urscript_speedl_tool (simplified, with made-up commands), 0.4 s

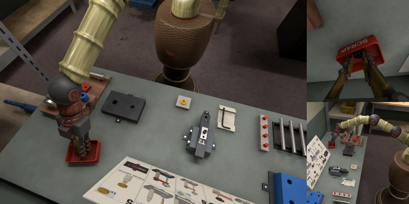R -280 599 147, -14 92 -36, 93 -1 -38, 24. Base. Camera 630, -1 86 52, 100 1 0

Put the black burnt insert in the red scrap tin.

speedl(in_tool([0.000, 0.002, 0.002, 0.00, 0.00, 0.00]), a=5)
rq_move(179)
set_base([0.000, 0.000, 0.000])
